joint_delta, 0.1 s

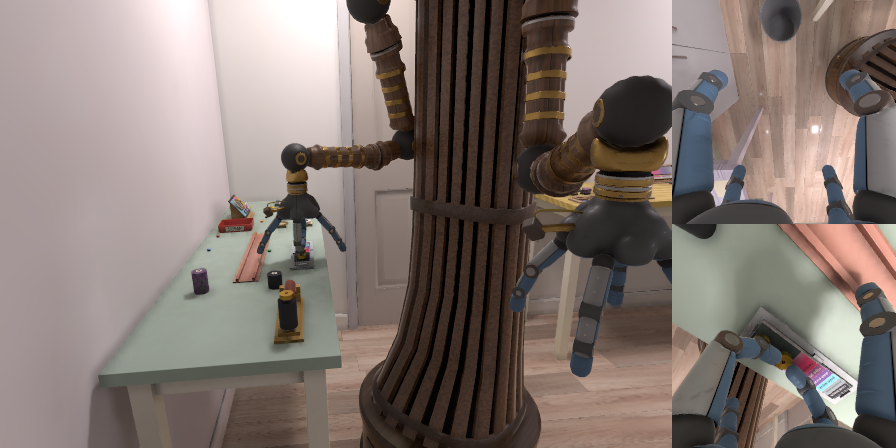R joints 12 -27 6 121 2 -95 122, 316 -335 37, 0 -1 -100, -76 -65 1, 17, tips 0 -18 162, 126 0 172, 0 18 163, -127 0 171. L joints 23 4 6 110 0 -114 61, 492 466 147, 0 0 -100, 0 -100 0, 195, tips 0 110 179, 110 0 179, 0 -110 179, -110 0 179. Torso joints 568. Base. Camera 1095 537 445, -70 -65 -27, -67 74 -4

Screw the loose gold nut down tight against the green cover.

R503498498503500503704485t500502499i500500500m499496498r500500499 L500501500501500498500500 T498 B500500500
